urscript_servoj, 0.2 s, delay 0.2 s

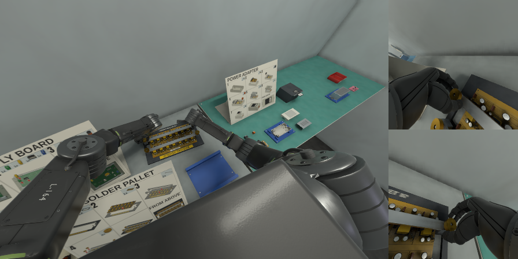R joints 25 22 -36 80 0 -70 61, 573 -219 845, -1 0 -100, 89 -46 -1, 29, tips 13 17 105, 20 59 105, 4 58 105, -8 34 48, -18 34 43. L joints 69 0 -115 47 58 -80 131, 577 87 845, 0 0 -100, -39 -92 0, 22, tips 13 -22 104, 20 -56 105, 5 -56 105, -8 -34 54, -18 -33 49. Torso joints 840. Base. Camera 120 -29 1499, 52 -23 -83, -40 -92 0
servoj([0.4383, 0.3813, -0.6214, 1.4020, -0.0052, -1.2300, 1.0605]) # right
rq_move(164) # right
set_thumb([0.013, 0.017, 0.105]) # right
set_index([0.020, 0.059, 0.105]) # right
set_middle([0.004, 0.058, 0.105]) # right
set_ring([-0.008, 0.034, 0.048]) # right
set_little([-0.018, 0.034, 0.043]) # right
servoj([1.2029, -0.0077, -2.0059, 0.8272, 1.0098, -1.3948, 2.2924]) # left
rq_move(187) # left
set_thumb([0.013, -0.022, 0.104]) # left
set_index([0.020, -0.056, 0.105]) # left
set_middle([0.005, -0.056, 0.105]) # left
set_ring([-0.008, -0.034, 0.054]) # left
set_little([-0.018, -0.033, 0.049]) # left
set_torso([0.840])
set_base([0.000, 0.000, 0.0000])

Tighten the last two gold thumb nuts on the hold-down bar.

servoj([0.5925, 0.6622, -0.8679, 1.3099, 0.9723, -0.7359, -0.1559]) # right
rq_move(146) # right
set_thumb([0.013, 0.015, 0.105]) # right
set_index([0.020, 0.063, 0.105]) # right
set_middle([0.005, 0.063, 0.105]) # right
set_ring([-0.008, 0.034, 0.052]) # right
set_little([-0.017, 0.033, 0.047]) # right
servoj([1.2736, 0.1406, -2.0954, 1.1333, 0.8379, -1.2087, 2.1550]) # left
rq_move(240) # left
set_thumb([0.014, -0.034, 0.101]) # left
set_index([0.019, -0.052, 0.104]) # left
set_middle([0.005, -0.053, 0.103]) # left
set_ring([-0.008, -0.034, 0.051]) # left
set_little([-0.017, -0.033, 0.047]) # left
set_base([0.000, 0.000, 0.0003])
